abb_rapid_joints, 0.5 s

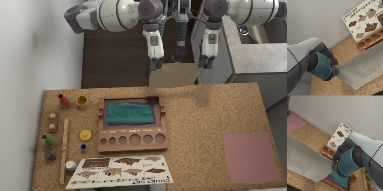R joints 105 54 -49 126 64 -99 57, 655 -202 310, 9 2 -100, 99 4 9, 0, tips 21 51 150, 29 69 153, 6 68 152. L joints 137 37 -86 122 69 -92 85, 653 16 314, 10 1 -100, -99 -2 -10, 0, tips 21 -50 152, 29 -67 154, 6 -65 153. Torso joints 437. Base. Camera 1215 -303 1214, -40 4 -91, 3 100 3
T_ROB_R: MoveAbsJ [105.1,54.4,-48.9,125.9,63.6,-98.6,56.6], vmax, fine, tool0;
T_ROB_R: g_MoveTo 0.0;
T_ROB_R: Set_thumb [21.1,51.5,150.4];
T_ROB_R: Set_index [29.5,68.5,153.2];
T_ROB_R: Set_middle [5.5,68.2,152.5];
T_ROB_L: MoveAbsJ [136.6,36.7,-86.0,121.7,68.6,-92.3,84.8], vmax, fine, tool0;
T_ROB_L: g_MoveTo 0.0;
T_ROB_L: Set_thumb [21.0,-50.1,152.0];
T_ROB_L: Set_index [29.5,-67.2,154.3];
T_ROB_L: Set_middle [6.2,-65.0,153.4];
Set_torso [436.8];
Set_base [0.0,0.0,0.0];

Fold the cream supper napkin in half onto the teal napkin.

T_ROB_R: MoveAbsJ [103.8,61.0,-47.0,124.9,66.7,-94.5,51.5], vmax, fine, tool0;
T_ROB_R: g_MoveTo 0.6;
T_ROB_R: Set_thumb [22.0,53.6,149.3];
T_ROB_R: Set_index [29.3,64.9,152.0];
T_ROB_L: MoveAbsJ [137.6,29.7,-86.6,118.3,69.0,-93.4,88.4], vmax, fine, tool0;
T_ROB_L: Set_thumb [21.5,-53.1,151.0];
T_ROB_L: Set_index [30.0,-63.3,152.4];
T_ROB_L: Set_middle [6.2,-64.5,153.1];
Set_base [0.1,0.0,0.0];
